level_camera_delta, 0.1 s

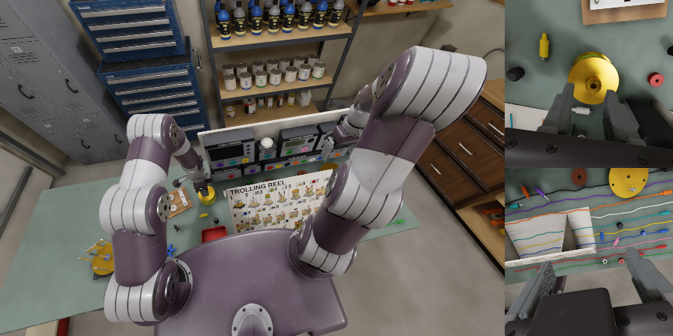R 305 542 412, 0 100 0, 98 0 22, 94. L -221 792 393, -1 100 0, -26 -1 97, 38. Base. Camera 895, 0 84 54, 100 0 0

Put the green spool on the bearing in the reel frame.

R500500500500500500500 L499505500500499500500 B500500500
